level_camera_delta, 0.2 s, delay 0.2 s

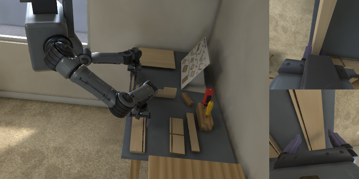R 117 1136 1144, -1 100 0, -100 -1 5, 94. L 81 1121 1595, 0 100 -1, 100 0 -6, 19. Base. Camera 1192, 5 61 79, 100 -8 0

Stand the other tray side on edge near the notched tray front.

R501507501500500500500 L500501500501500500481 B500500500
